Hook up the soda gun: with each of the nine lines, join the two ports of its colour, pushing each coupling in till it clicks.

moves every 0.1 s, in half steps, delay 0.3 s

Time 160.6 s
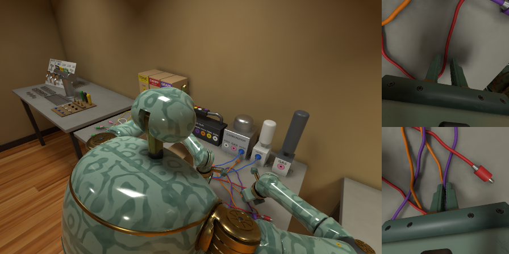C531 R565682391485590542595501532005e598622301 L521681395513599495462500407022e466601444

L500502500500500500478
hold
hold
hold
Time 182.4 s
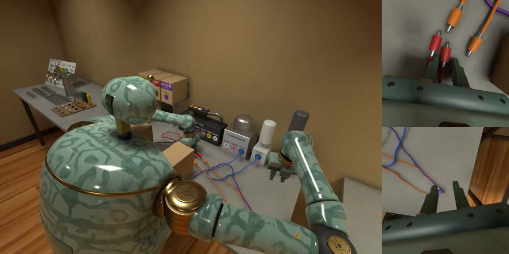C531 R585636379507597525596500471030e569602296 L510681466523595480435499424026e427614469

hold
hold
hold
L495496503
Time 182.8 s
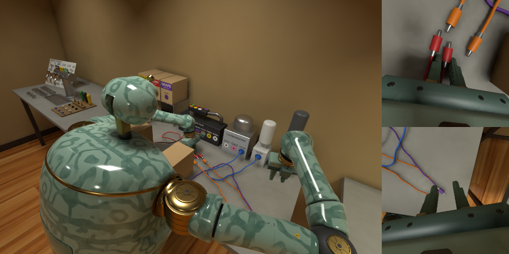C531 R585636379507597525596500471030e569602296 L510681466523595480435499424016e427614469

L489494509
L480486517502500499500
L472480524
L466466529
L463450531499500498500
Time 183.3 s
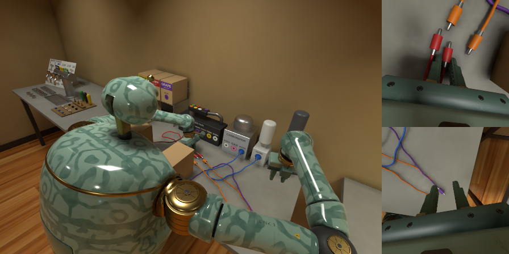C531 R585636379507597525596500471030e569602296 L509680467523595480435499424016e426614469

L465436528498500497500e460462512
L470428525496500498500
L478430518494500494500
L484436512492500491500
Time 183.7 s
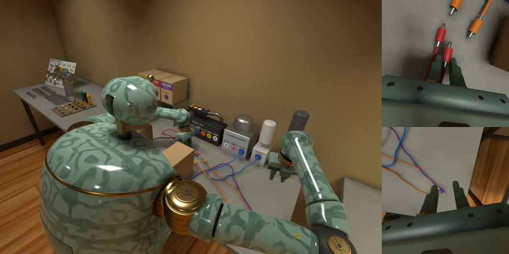C531 R585636379507597525596500471030e569602296 L502673473524595480435501424016e418610472

L490452506490500492500
L497468502493500492500
L500484500
L502494499499500498500
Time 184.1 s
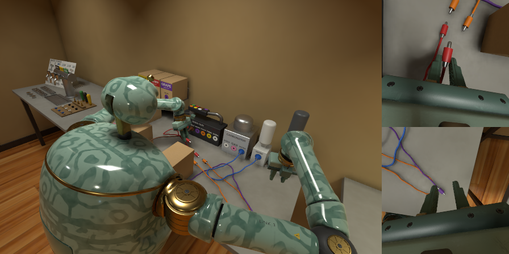C531 R585636379507597525596500471030e569602296 L496658477528593477435501424016e411604474

hold
hold
hold
hold
